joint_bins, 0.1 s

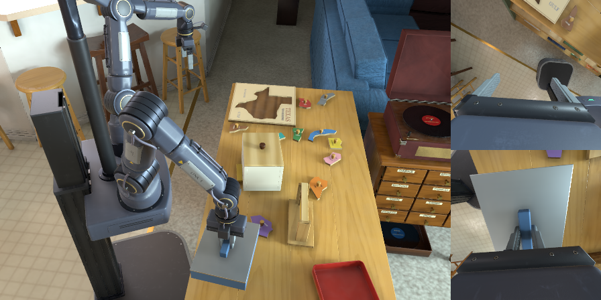R joints 43 9 1 121 -24 39 -82, 280 -429 137, 0 0 -100, 85 -53 0, 22. L joints 22 9 -6 88 -17 74 -25, 381 460 295, 0 0 -100, 0 -100 0, 110. Torso joints 548. Base. Camera 49 -1127 1145, 23 72 -65, 95 -31 0

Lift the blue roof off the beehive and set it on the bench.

128 138 125 129 123 117 132 1 128 128 128 128 128 128 128 255 128 128 128 128
